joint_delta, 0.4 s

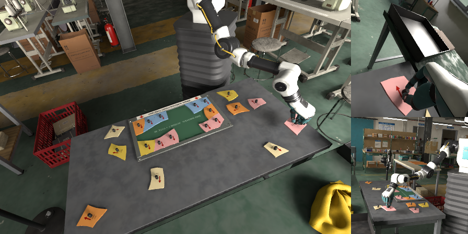R joints 36 21 52 23 -53 -10, 601 -434 71, 0 1 -100, 100 -9 0, 2, tips 15 34 124, 16 57 126, 7 44 66, -10 41 59, -21 40 53. Torso joints 445. Base. Camera 465 -1136 737, -42 55 -72, 86 49 -13

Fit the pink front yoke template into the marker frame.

R492505512508497501499t501507498i501493498m500500500r500500500l501499500 B482483466
